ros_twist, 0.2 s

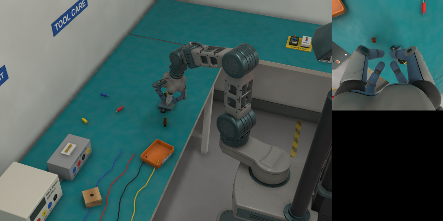R 539 -206 125, 23 -12 -97, 13 -98 15, 29, tips 0 -25 156, 23 0 156, 0 24 156, -25 0 156. Camera 83 1128 1275, 25 -71 -65, -94 -33 0

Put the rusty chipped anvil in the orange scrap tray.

twist: {linear: {x: -0.048, y: 0.127, z: -0.026}, angular: {x: -0.22, y: -0.28, z: 0.56}}
gripper: {position: 0.036}
thumb: {thumb_x: 0.000, thumb_y: 0.000, thumb_z: 0.000}
index: {index_x: 0.000, index_y: 0.000, index_z: 0.000}
middle: {middle_x: 0.000, middle_y: 0.000, middle_z: 0.000}
ring: {ring_x: 0.000, ring_y: 0.000, ring_z: 0.000}
